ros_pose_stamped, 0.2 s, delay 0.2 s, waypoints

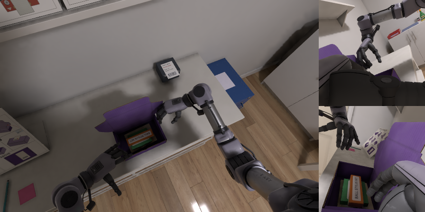R 428 -166 934, -21 40 -89, 39 87 29, 49, tips 15 15 124, 23 79 126, 5 79 125, -14 80 121, -35 80 109. L 336 99 948, 6 -45 -89, -36 82 -44, 91, tips 103 16 77, 25 -99 126, 5 -81 125, -14 -80 122, -41 -108 99. Base. Camera 215 -26 1662, 38 -18 -91, -42 -91 0
right_pose: {position: {x: 0.4276, y: -0.1659, z: 0.9336}, orientation: {x: -0.178, y: -0.956, z: -0.180, w: 0.146}}
right_gripper: {position: 0.0490}
right_thumb: {thumb_x: 0.0151, thumb_y: 0.0148, thumb_z: 0.1242}
right_index: {index_x: 0.0234, index_y: 0.0787, index_z: 0.1257}
right_middle: {middle_x: 0.0050, middle_y: 0.0788, middle_z: 0.1252}
right_ring: {ring_x: -0.0137, ring_y: 0.0795, ring_z: 0.1212}
right_little: {little_x: -0.0349, little_y: 0.0796, little_z: 0.1092}
left_pose: {position: {x: 0.3358, y: 0.0990, z: 0.9479}, orientation: {x: 0.187, y: -0.954, z: 0.234, w: 0.015}}
left_gripper: {position: 0.0913}
left_thumb: {thumb_x: 0.1029, thumb_y: 0.0162, thumb_z: 0.0771}
left_index: {index_x: 0.0253, index_y: -0.0995, index_z: 0.1263}
left_middle: {middle_x: 0.0050, middle_y: -0.0808, middle_z: 0.1255}
left_ring: {ring_x: -0.0138, ring_y: -0.0805, ring_z: 0.1219}
left_little: {little_x: -0.0410, little_y: -0.1080, little_z: 0.0992}
base: {forward: 0.0000, left: 0.0000, turn_left: 0.000}

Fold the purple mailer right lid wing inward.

right_pose: {position: {x: 0.4358, y: -0.1809, z: 0.9418}, orientation: {x: -0.275, y: -0.905, z: -0.223, w: 0.236}}
right_gripper: {position: 0.0489}
right_thumb: {thumb_x: 0.0151, thumb_y: 0.0143, thumb_z: 0.1244}
right_index: {index_x: 0.0235, index_y: 0.0785, index_z: 0.1257}
right_middle: {middle_x: 0.0050, middle_y: 0.0786, middle_z: 0.1252}
right_ring: {ring_x: -0.0140, ring_y: 0.0786, ring_z: 0.1220}
right_little: {little_x: -0.0345, little_y: 0.0795, little_z: 0.1092}
left_pose: {position: {x: 0.3530, y: 0.0446, z: 0.9373}, orientation: {x: 0.168, y: -0.951, z: 0.258, w: 0.028}}
left_gripper: {position: 0.0880}
left_thumb: {thumb_x: 0.1131, thumb_y: 0.0120, thumb_z: 0.0577}
left_index: {index_x: 0.0254, index_y: -0.1013, index_z: 0.1261}
left_middle: {middle_x: 0.0050, middle_y: -0.0808, middle_z: 0.1256}
left_ring: {ring_x: -0.0141, ring_y: -0.0804, ring_z: 0.1221}
left_little: {little_x: -0.0417, little_y: -0.1098, little_z: 0.0975}
base: {forward: 0.0000, left: 0.0009, turn_left: 0.000}
